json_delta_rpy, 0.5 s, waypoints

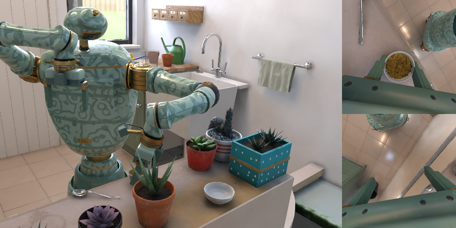R 407 58 157, 0 0 -100, 0 100 0, 110. L 523 320 -7, -1 -31 -95, -100 2 1, 54. Camera 1299 503 476, -94 -11 -33, -13 99 4

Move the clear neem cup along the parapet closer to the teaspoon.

{"right": {"position": {"x": -0.1, "y": 0.0, "z": 0.0}}, "left": {"position": {"x": 0.3, "y": -0.7, "z": -7.3}, "grip": 0.71}}
